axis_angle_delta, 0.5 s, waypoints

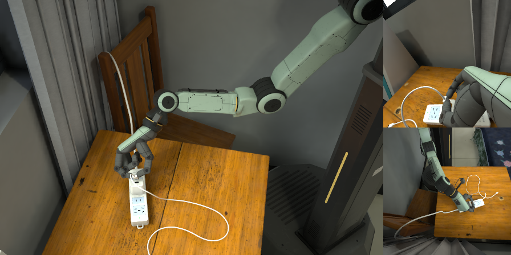R 203 702 760, -71 30 -64, 55 81 -22, 2, tips 22 41 129, 24 70 131, 8 55 75, -14 52 67. Camera -573 1049 1888, 56 -40 -73, -56 -83 2

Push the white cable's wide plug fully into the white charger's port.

position: -0.2 0.1 -0.3; rotation: -0.67 0.15 0.73 3.5; gripper: 0.0; thumb: 0.1 0.8 -0.4; index: 0.1 -0.7 -0.3; middle: 0.0 0.0 0.0; ring: 0.0 0.0 0.0
